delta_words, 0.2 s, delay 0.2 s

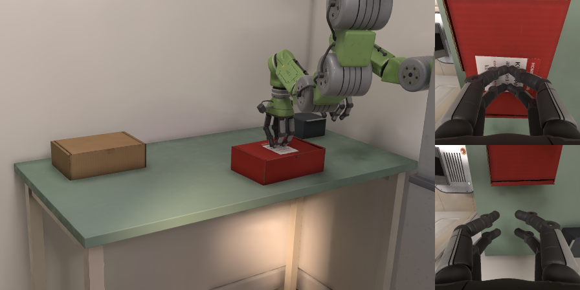R 395 459 1862, -2 100 3, -58 -4 81, 25, tips 18 -21 146, 18 21 146, -18 20 146, -18 -21 146. L 212 539 1791, 1 100 0, -58 0 81, 0, tips 19 7 146, 18 -5 147, -18 -7 146, -18 6 146. Base. Camera 634, 1 30 96, 100 -3 0

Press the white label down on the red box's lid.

R away 1 close 1i500500500m500500500r500500500 L right 3 up 4 near 5 tipaway 0t500488494i500516491m500516492r500483491 B500500500
